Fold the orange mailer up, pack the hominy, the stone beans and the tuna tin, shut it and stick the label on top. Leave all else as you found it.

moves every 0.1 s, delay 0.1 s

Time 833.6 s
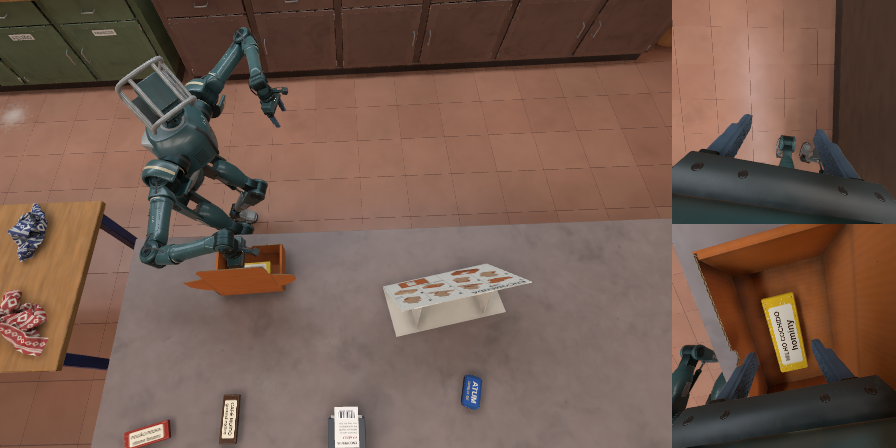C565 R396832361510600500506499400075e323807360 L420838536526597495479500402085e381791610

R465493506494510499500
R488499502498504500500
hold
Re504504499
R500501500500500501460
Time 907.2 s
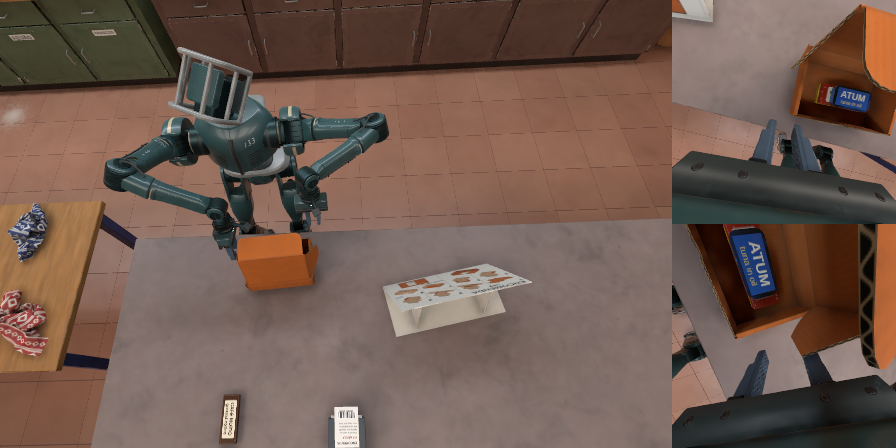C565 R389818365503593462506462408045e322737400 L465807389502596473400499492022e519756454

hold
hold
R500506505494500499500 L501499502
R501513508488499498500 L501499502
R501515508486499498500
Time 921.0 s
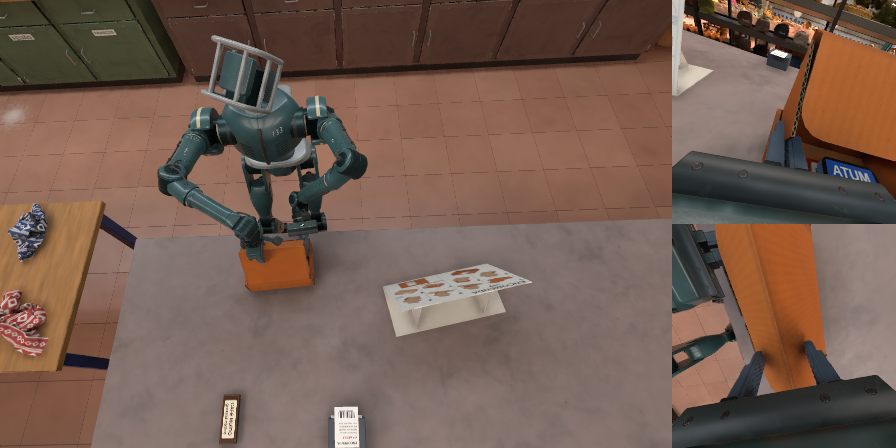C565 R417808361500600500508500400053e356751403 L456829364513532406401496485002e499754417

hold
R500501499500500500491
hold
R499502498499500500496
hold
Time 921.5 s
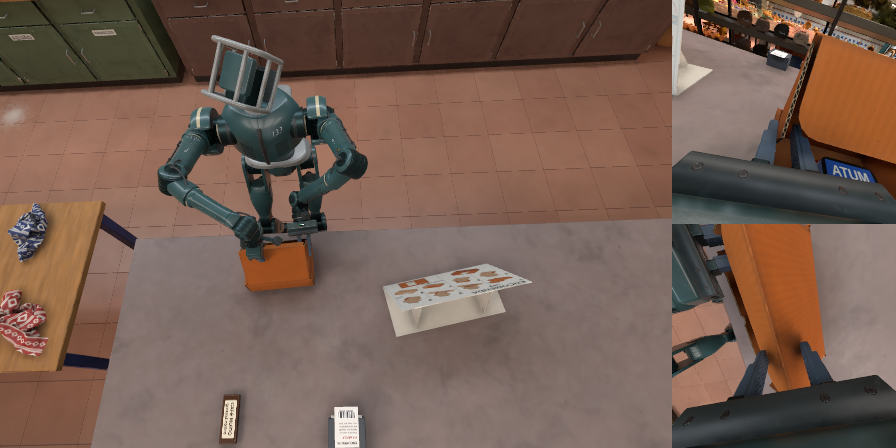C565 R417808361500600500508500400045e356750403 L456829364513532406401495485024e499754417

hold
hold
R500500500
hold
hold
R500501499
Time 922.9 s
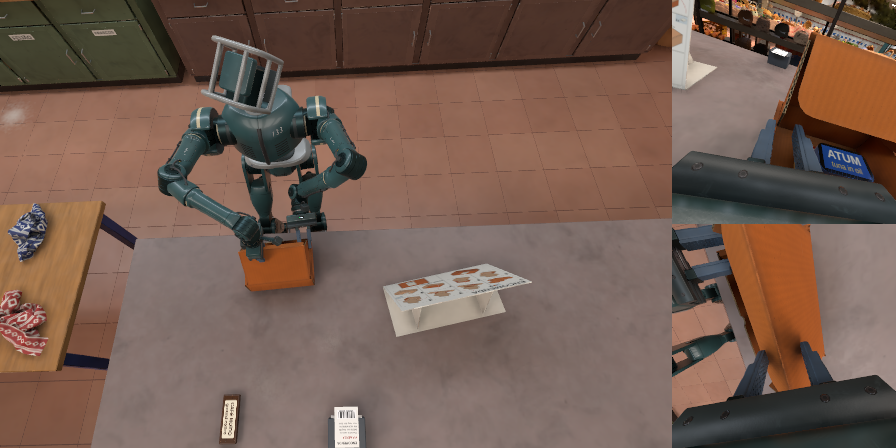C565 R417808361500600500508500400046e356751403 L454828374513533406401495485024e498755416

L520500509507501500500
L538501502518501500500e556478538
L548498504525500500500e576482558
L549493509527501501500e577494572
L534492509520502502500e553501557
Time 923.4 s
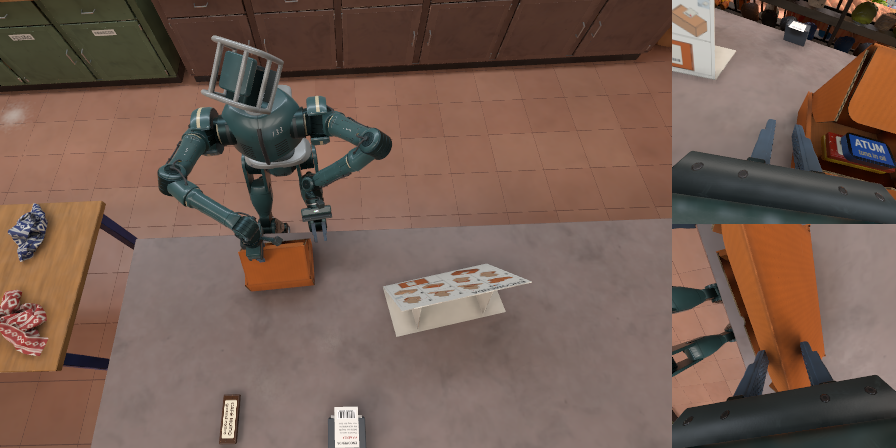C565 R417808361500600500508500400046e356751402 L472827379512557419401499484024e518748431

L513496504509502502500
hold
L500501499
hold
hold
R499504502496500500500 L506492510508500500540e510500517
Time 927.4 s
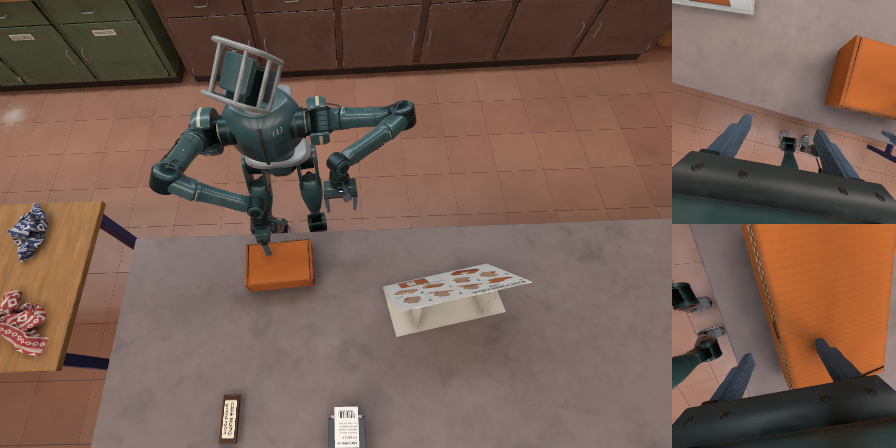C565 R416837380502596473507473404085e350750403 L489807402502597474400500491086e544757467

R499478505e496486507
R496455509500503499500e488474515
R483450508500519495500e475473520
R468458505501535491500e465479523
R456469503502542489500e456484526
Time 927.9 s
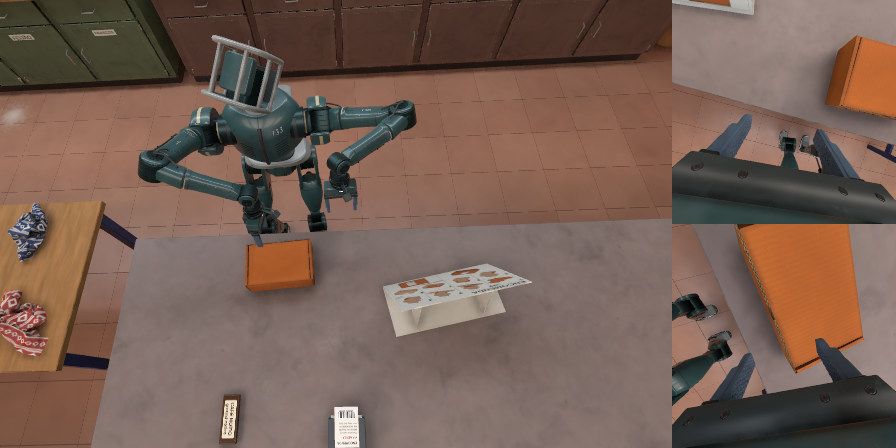C565 R408818384502596474479475406085e339739412 L489807402502597474400499491086e544756467

R449477504502544489500e452490529
R445482505501544489500e451496532
R444485505501544489500e451502534
R444487505501544489500e449515533
R443489505501542489500e449526533 L500500500500499499500
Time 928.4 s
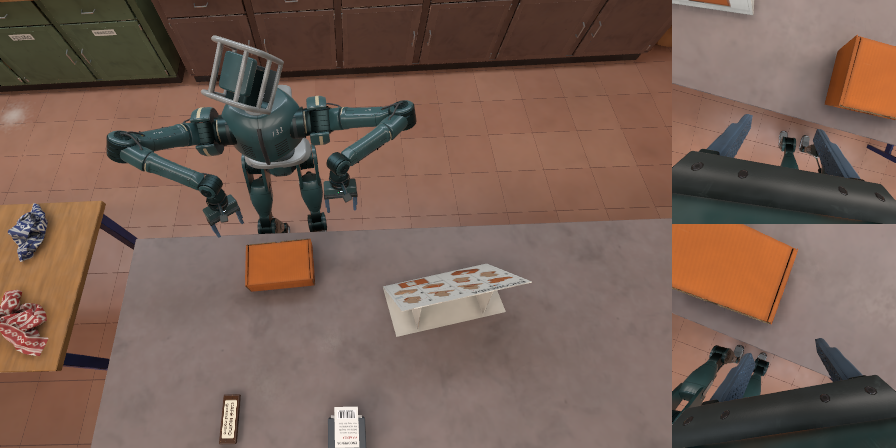C565 R382808386503597474416488446085e317737426 L489807402502597474400499491086e544756467

R443491505501535492500e450535533
R446492505501526495500 L499500500500500500500
R466496503500514498500
hold
R499500499
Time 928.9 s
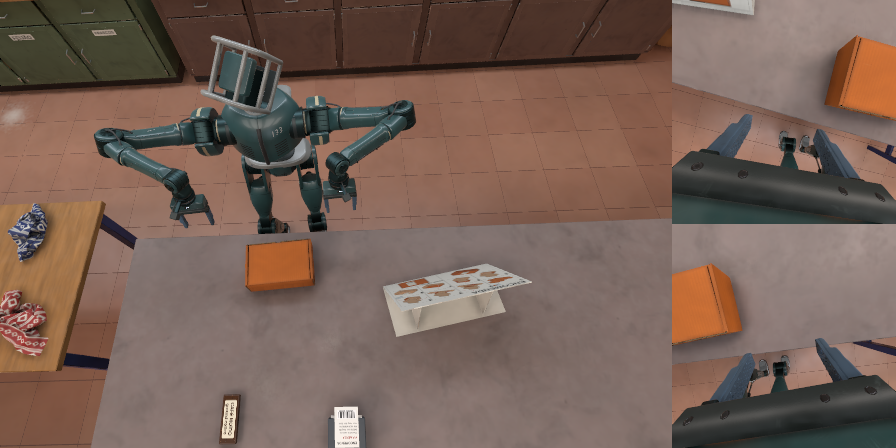C565 R359805389503596474400500491085e294752442 L489807402502597474400500491086e544756466

hold
L500500500
hold
B500501498
B499504493
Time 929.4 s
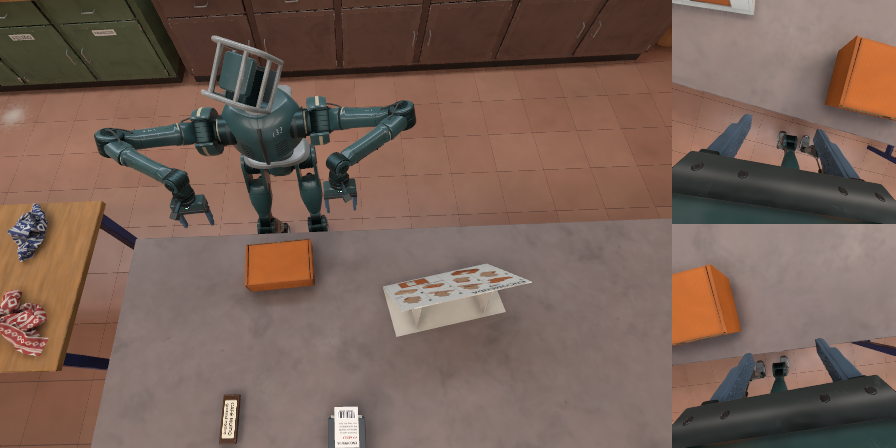C565 R359805389502597474400500491085e294752442 L489807401502597474400500491086e544756466

B498508485
B497511476
B496515468
B495519461
B495523454
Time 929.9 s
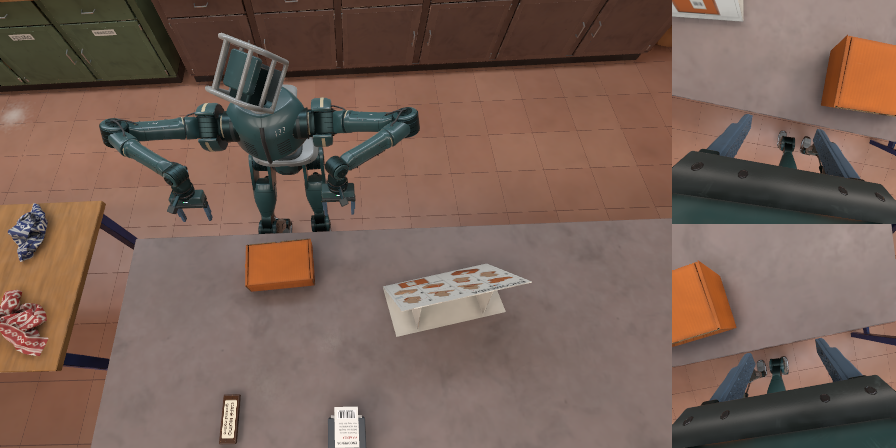C565 R356805396500597474400500499085e296752452 L487807397500597474400500499086e546756459

B494526447
B494529441
B493531436
B493533432
B493535429
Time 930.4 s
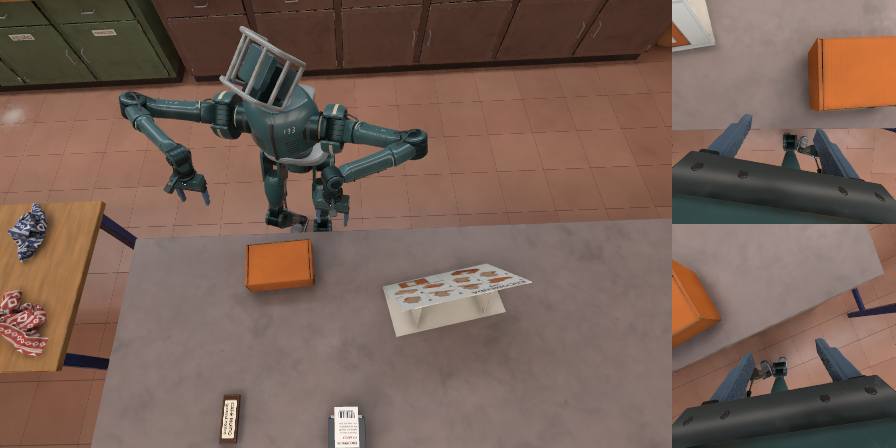C565 R351805417493596475403500524085e308752489 L479807387494597475403500524086e552756430

B493537426
B492538424
B492538423
B493538422
B493538422
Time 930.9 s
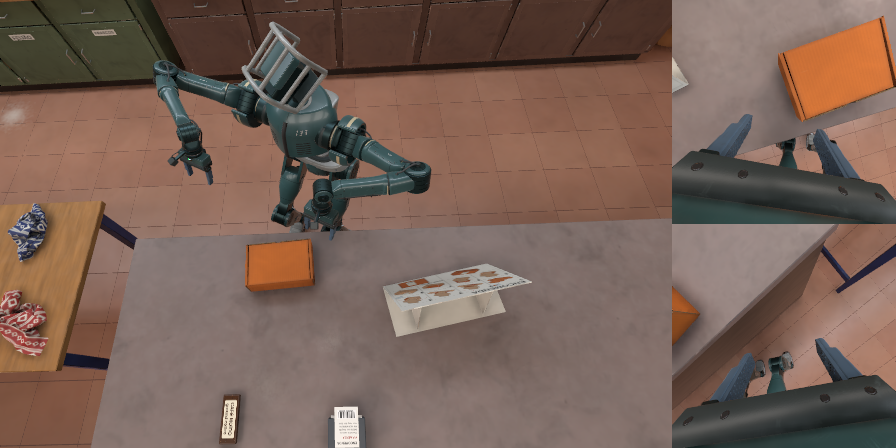C565 R353805441487596477412500548085e327752518 L468807378487597477413500549086e550756404

B493537425
B492536427
B493534430
B493532434
B494530439
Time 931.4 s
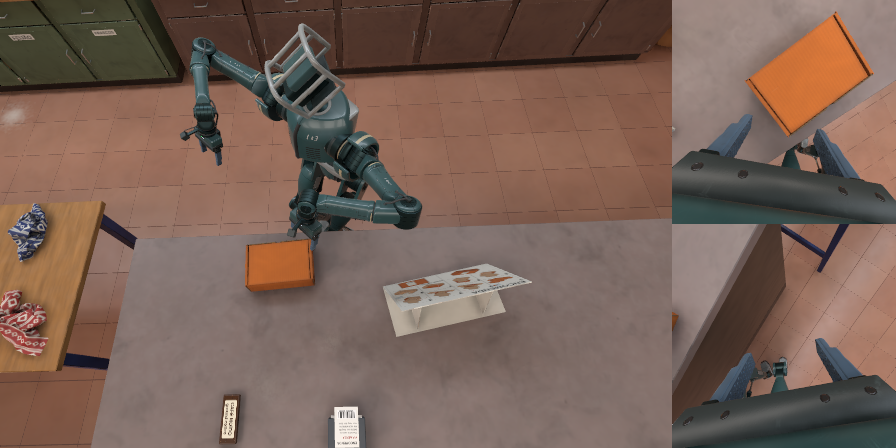C565 R362805466481596482431500573085e364752550 L452807371481597482432500573086e537756368

B494527444
B494524451
B495521457
B496517464
B497514472
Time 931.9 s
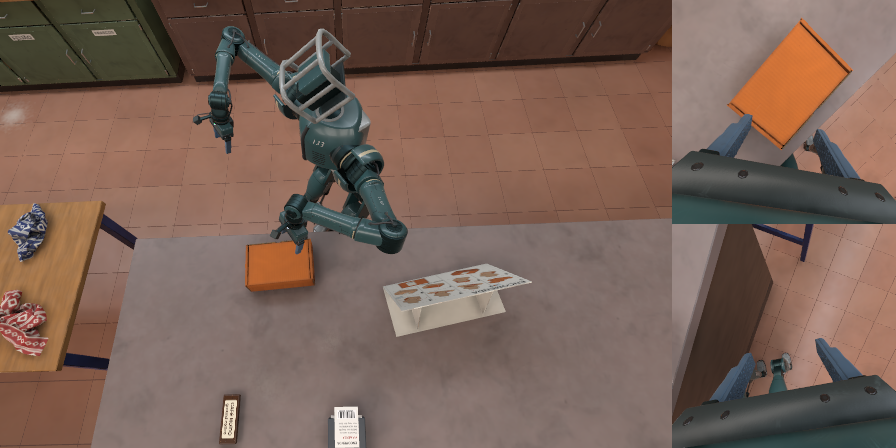C565 R371805480478596486446500584085e388752562 L442807370478597486446500584086e525756351

B497510480
B498506488
hold
hold
hold
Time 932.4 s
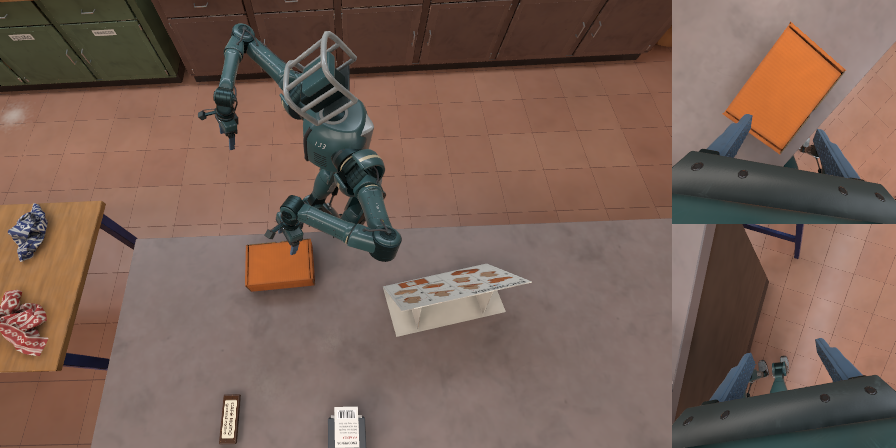C565 R373805483477597487449500586085e394752564 L440807370478597487449500586086e522756348

hold
L502499496499500500460
L509497477494503498460
L517495456489505497460
L521498445487506496463
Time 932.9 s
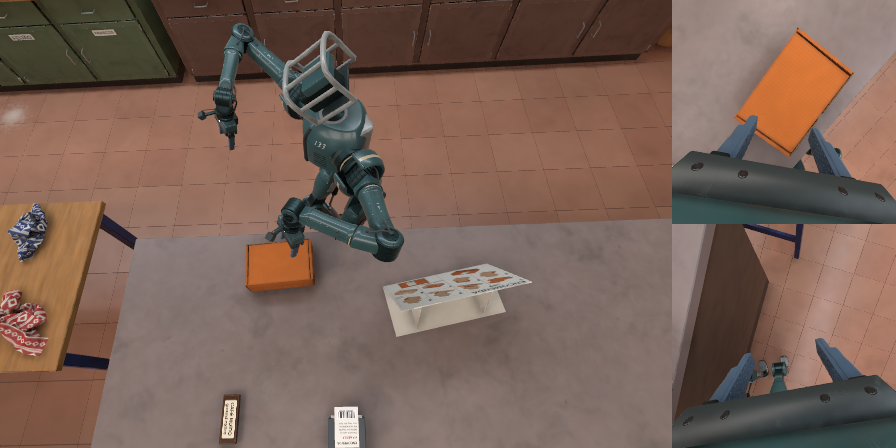C565 R373805483477597487449500586085e394752564 L443807363479596482452506588067e524758348

L522502442485506496500
L523506441485506495500
L523507440485506494500
L523508439485506493500
L523509439485505493500
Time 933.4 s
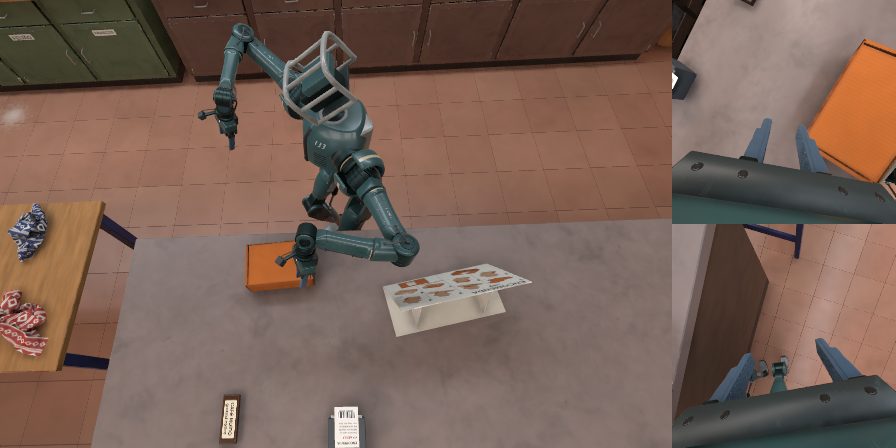C565 R373805483477597487449500586085e394752564 L457809327485589457466536587034e539775349

L523509440485505493500
L523509440485505493500
L523509440486505492500
L522510441486505492500
L521510443486504492500
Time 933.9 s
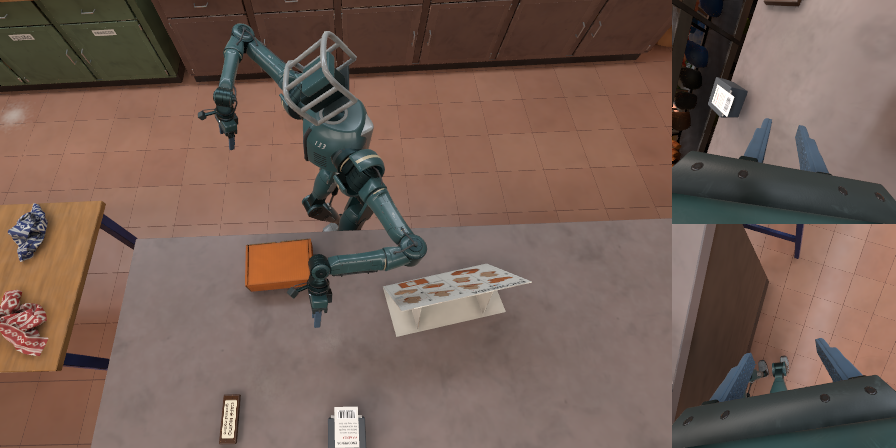C565 R373805483477597487449500586085e394752564 L470815295492577436482562577034e546783352

L521509445487504492500
L521509446488504492500
L520509447488503492500
L518508450489503492500
L517508453492502494500
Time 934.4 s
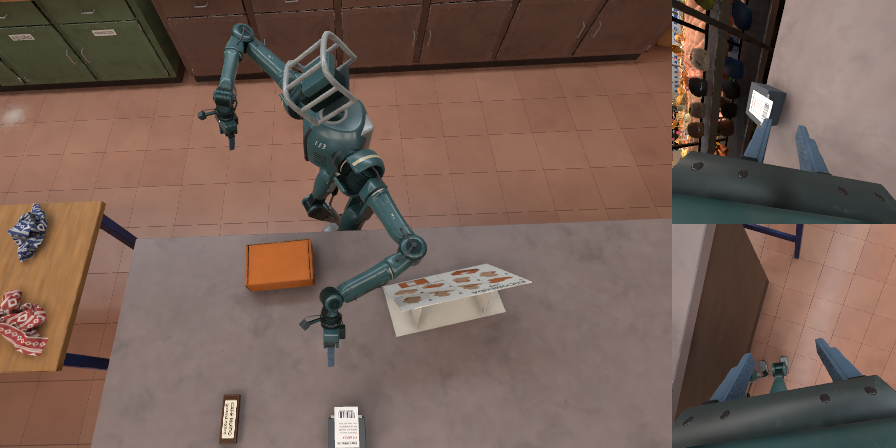C565 R373805483477597487449500586085e394752564 L481819268498563423496577563034e546783352

L516508455495501497500
L514507460
L508504477
L502501493
hold
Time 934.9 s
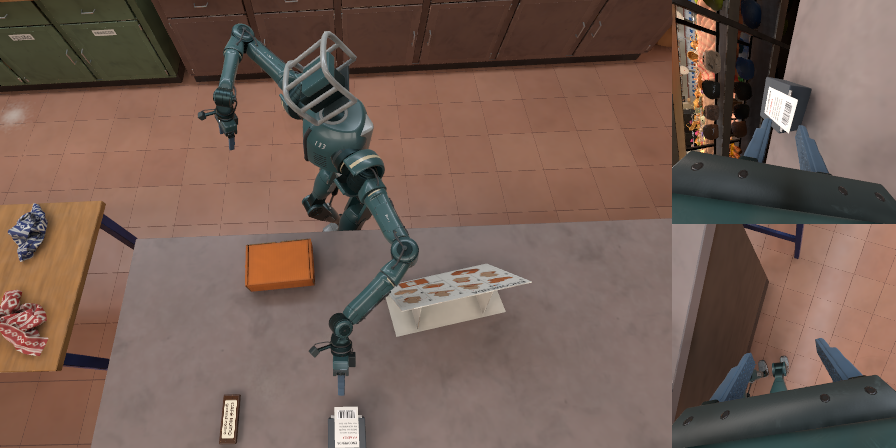C565 R373805483477597487449500586085e394752564 L489823250500559419500581559034e540780349

hold
hold
hold
L504516492495499500496
L508531483490498500500
Re500500500 L508534475489498500500e480505492
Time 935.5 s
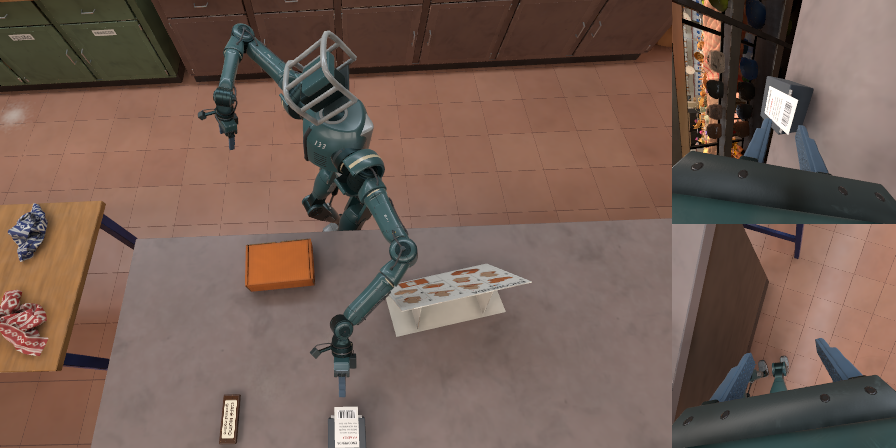C565 R373805483477597487449500586085e394752564 L490827248501554416500584554031e539780349

L505528470490499500500e469507490
L502520474494499500500e468508492
L500510480497500501484
L500500489
L500492495500500500500
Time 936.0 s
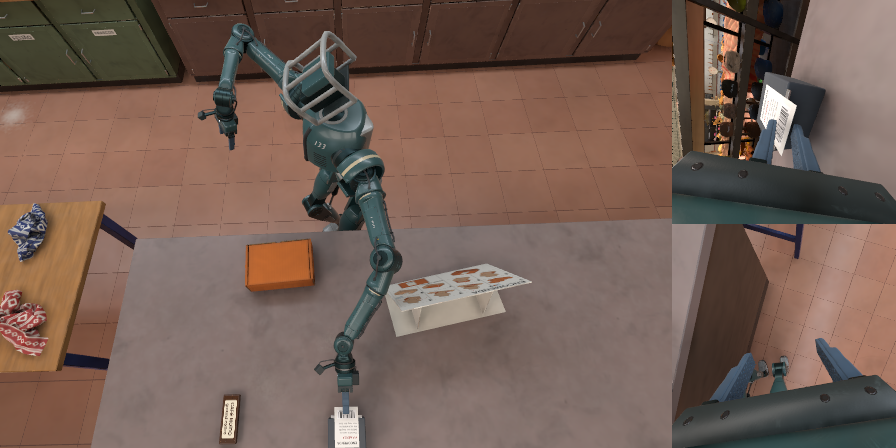C565 R373805483477597487449500586085e394752564 L492838235502544410499590544017e525783344

L500492499
hold
hold
L500500499500500500486
hold
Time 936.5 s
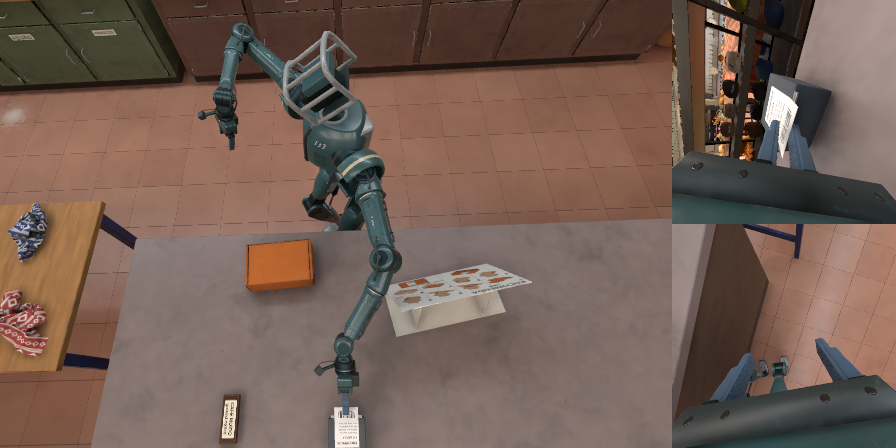C565 R373805483477597487449500586085e394752564 L492836234502544410499590544013e525783344

L500500500
hold
hold
hold
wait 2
L501500501
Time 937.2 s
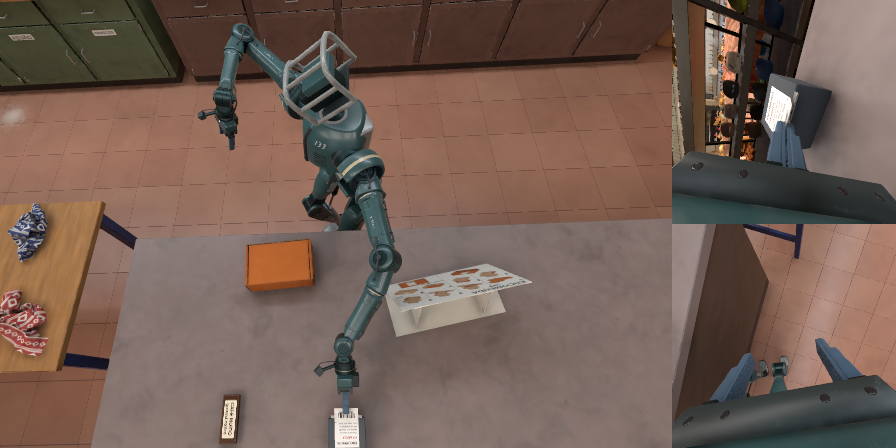C565 R373805483477597487449500586085e394752564 L492836234502544410500590544000e525783344

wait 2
L501490503
L500479505
L500468509
L498461514
L491461523501503500500
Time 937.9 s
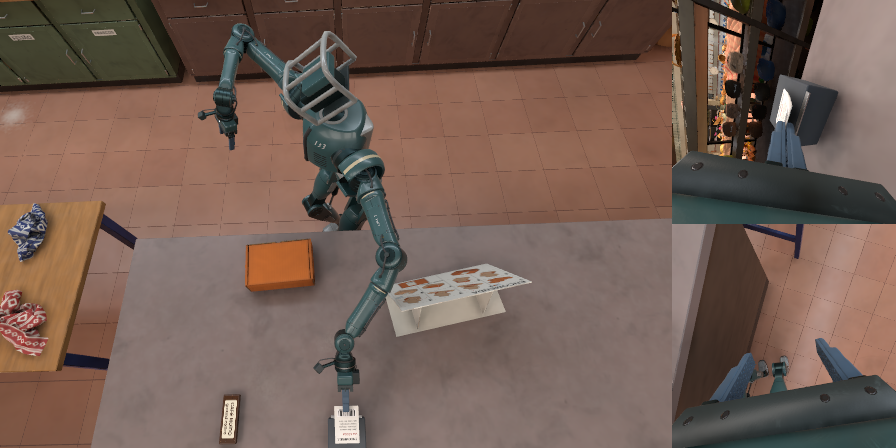C565 R373805483477597487449500586085e394752564 L492827236502544410499590544000e531781346

L482466532501507500500
L476475540501508499500
L472484546501508499500
L469490549502509500500
L469492551502509500500
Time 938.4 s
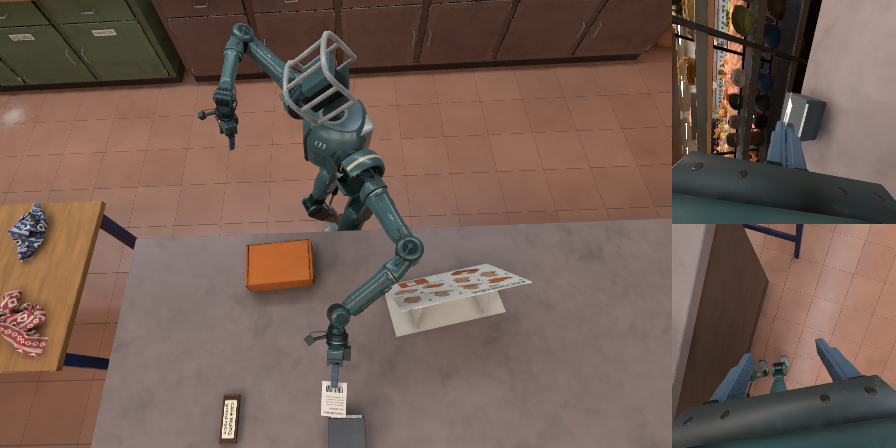C565 R373805483477597487449500586085e394752564 L480811258491546412505589546000e546782352

L468494552501509499500
L468497552501508499500
L468498552501508500500
L468499552501509500500
L467499552501509500500
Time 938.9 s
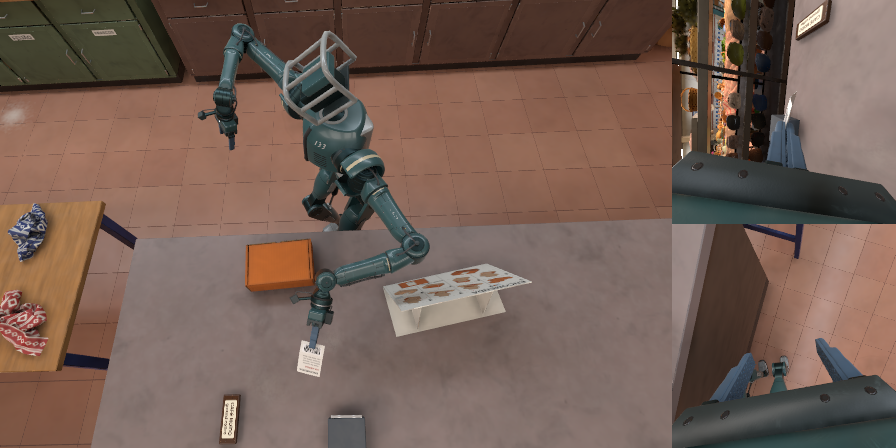C565 R373805483477597487449500586085e394752564 L463808286477548415513588546000e547782353

L466500553501509500500
L467501553501509499500
L468501553501509499500
Re500500499 L468500552501509500500e476489490
L468501551501509500500
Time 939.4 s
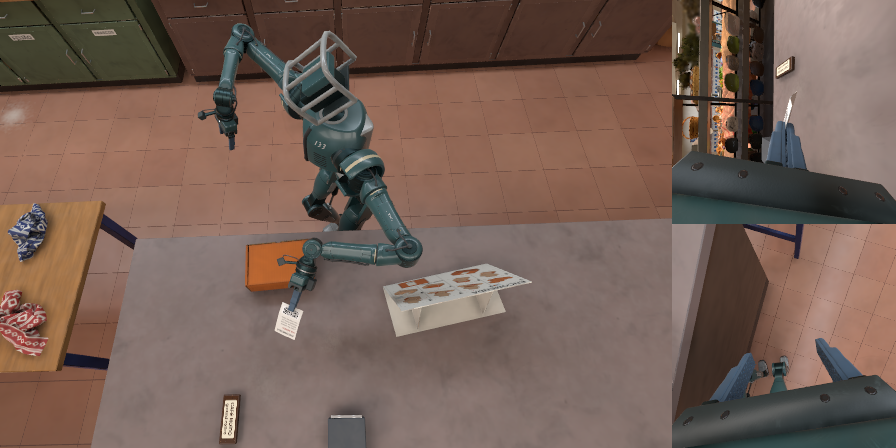C565 R373805483477597487449500586085e394752564 L444807315463549421522587544000e538779348

L469500550500509500500
L469502551501509500500
L469501550500509500500e458484492
L470501549500508500500e453483495
L471501549500508500500e450484499
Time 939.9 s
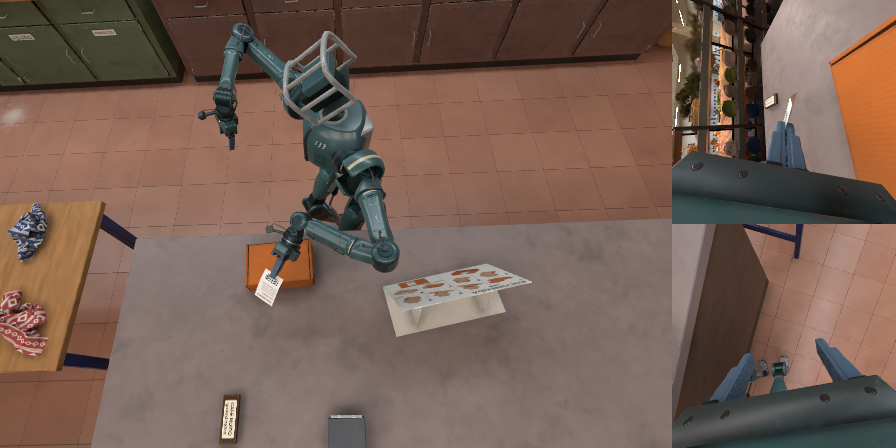C565 R373805483477597487449499586085e394752564 L427807343450549429528587540000e515770344

L471502548500508501500
L471501547500508501500
L472502546500508500500
L473502544499508500500
L473502544499508501500e453494516
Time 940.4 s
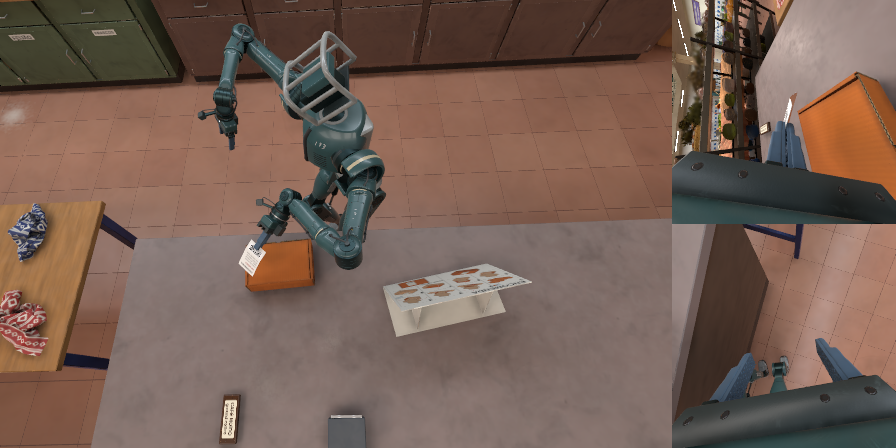C565 R373805483477597487449499586085e394752564 L412808367441548436533587536000e492766346

L474501543499507501500e455493519
L475501541500506501500
L476502539500504500500
L477502538e459493530
L477502537e462487534
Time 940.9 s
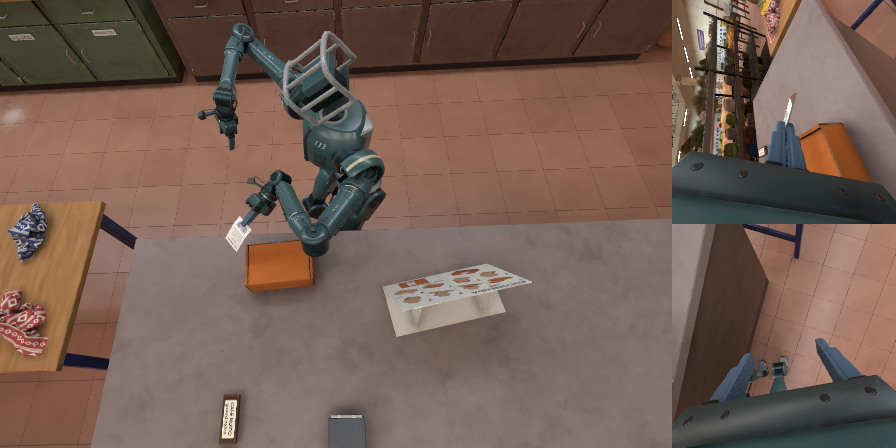C565 R373805483477597487449499586085e394752564 L396809392433547443536588531000e462763360

L480501533e470487532
L489501520e483492520
L497500506e495497507
L500500500
hold
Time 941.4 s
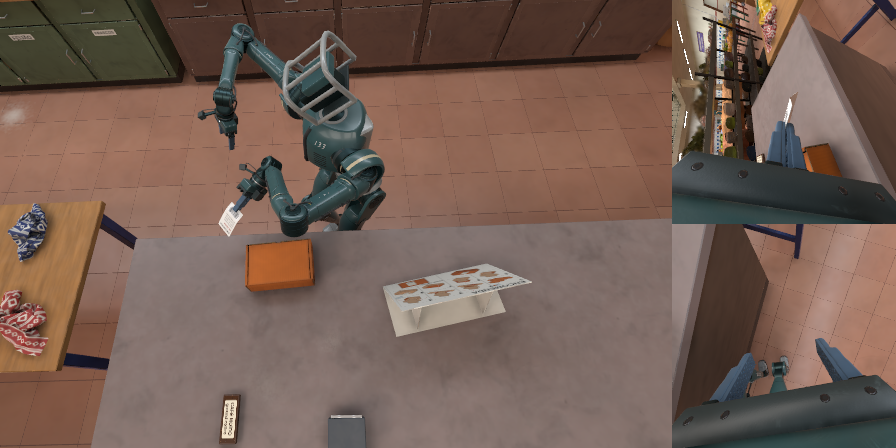C565 R373805483477597487449500586085e394752564 L389810403433547442536588530000e454759369

hold
B501498505
B502494512
B504489521
B506485529
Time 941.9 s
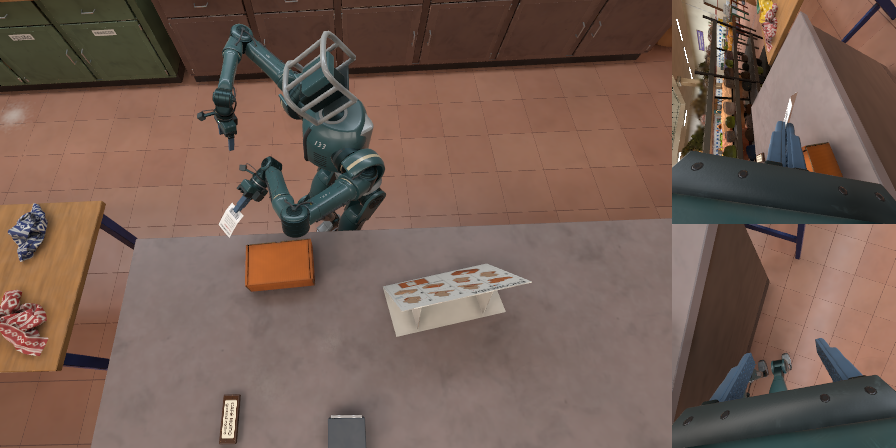C565 R372805481477597487448499585085e391752563 L390810402434547442535588531000e455759369

B507481537
B508478545
B510475552
B512472557
B513469562
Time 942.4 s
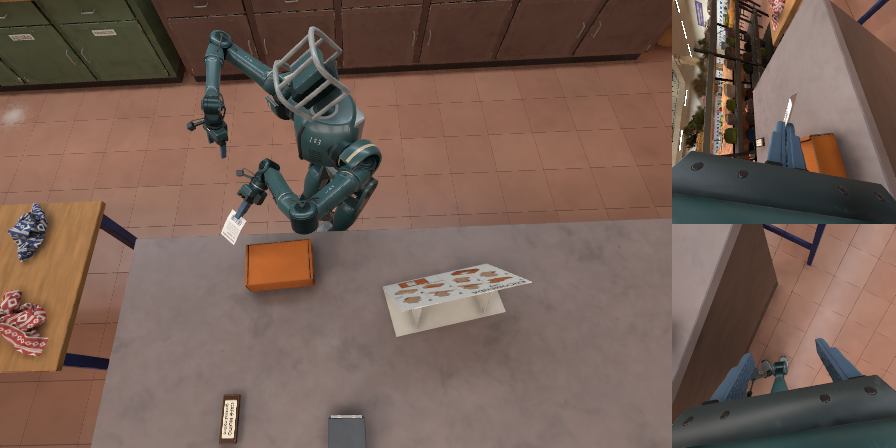C565 R362805469480597483434499575085e364752550 L393810394445547431529588537000e464759373

L499500500 B514467567
B514466570
B515465573
B515464574
B515464574
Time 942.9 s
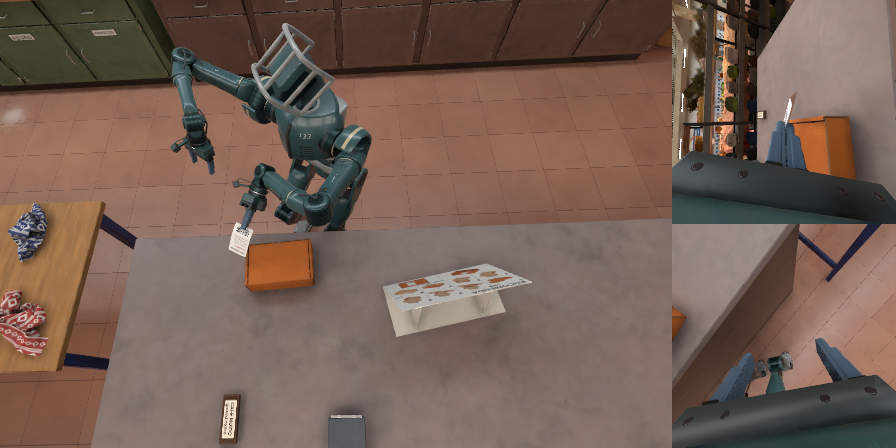C565 R351805446485597478416499555085e331752525 L401810382465547419519588543000e475759381

B515464574
B515465572
B515466569
B514468565
B512470561
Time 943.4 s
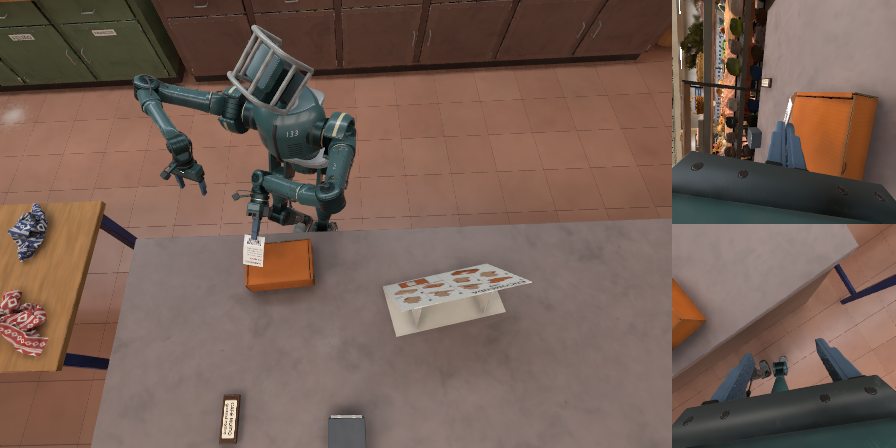C565 R347805423491597475405500532085e310752498 L411810373487547413507588547000e483759390

B511473555
B510476549
B508480542
B506483535
B505487527
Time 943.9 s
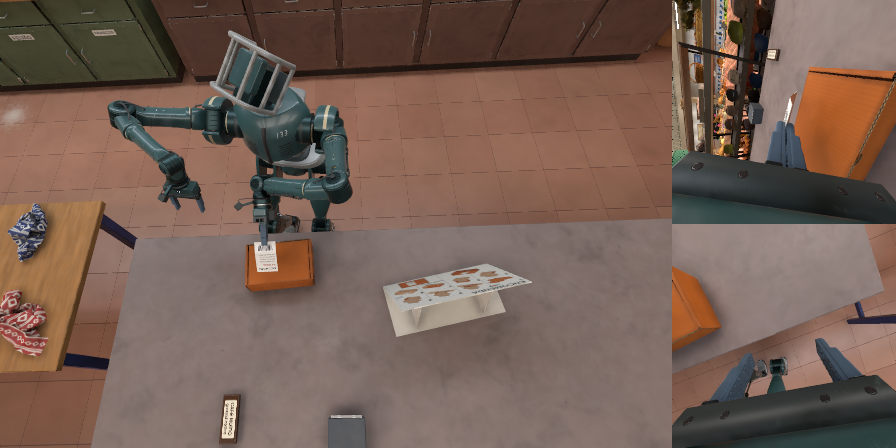C565 R348805403496597474401500512085e297752469 L421810368505547412498588547000e488759399

B503491518
B501495509
hold
hold
hold
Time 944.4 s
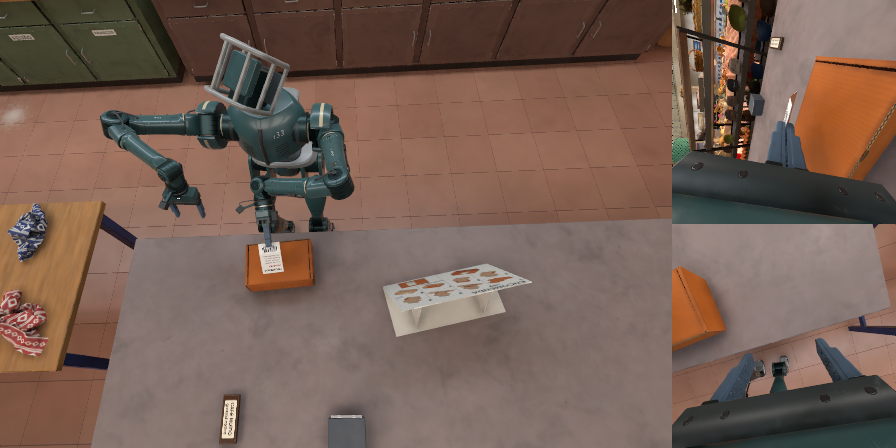C565 R349805398498597474400500506085e294752461 L424810367510547412495588547000e489759402

hold
hold
R517502478500499498460 L499517501496501500500e489498499
R535504456501497497460 L498535502492501499500e478504496
R545506447501496497460 L499541504491502499500e470508496
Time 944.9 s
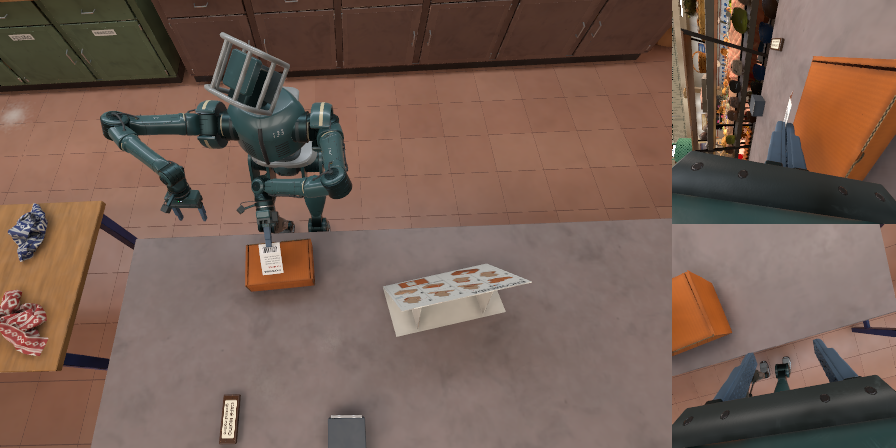C565 R354805392500597474400501505074e296750457 L424815368509543410496590543000e487759402

R549507448500497496460 L499538508492502500500e468508497
R552508453500497495460 L499527510495501500500e472504499
R555509456500496495460 L500518507e483504500
R558511460500496496460 L500513504
R559513465500497496466 L500510504
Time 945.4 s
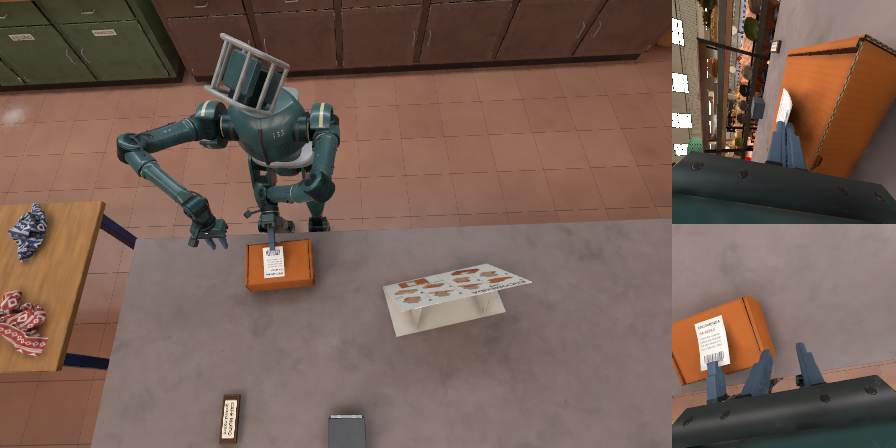C565 R382809365508597476400508499029e320744429 L423831371508534406497594534000e472763400

R559515471499497496500 L500506503
R558518477499497496500
R555521484500497496500
R550524490500498496500
R541527495499498496500
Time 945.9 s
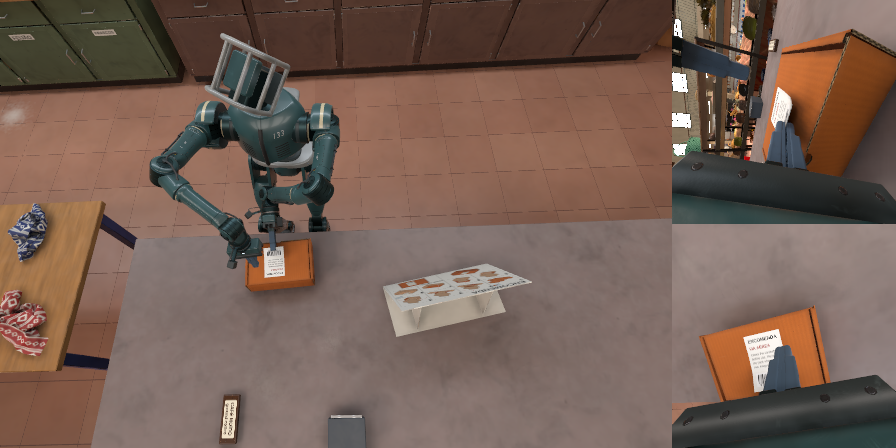C565 R413819353515596478401514494000e346753412 L423833372508534406497594534000e471765400

R531529499499498497500
R517526500
R506520500e506508497
R501514501500500499500e502505498
R500510501e500503499
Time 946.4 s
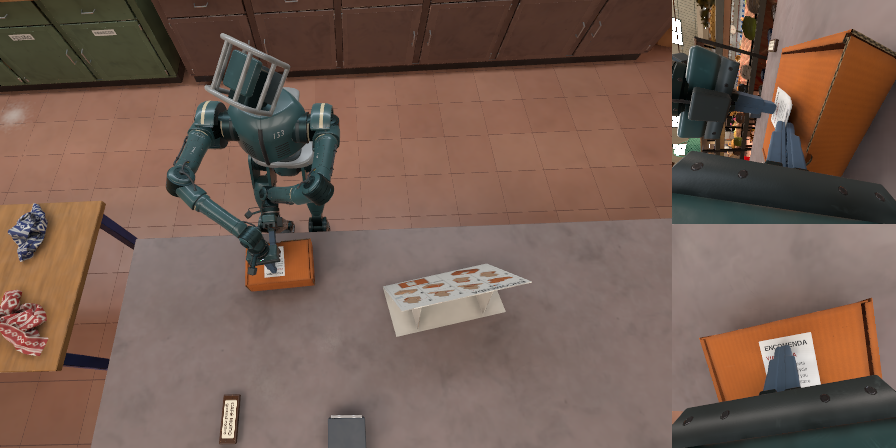C565 R424832351518596477402517492000e356761408 L423833372508534406497594534000e471765400

R500508501
hold
hold
R499506500 L500498501500500500516
R499505500 L500497502
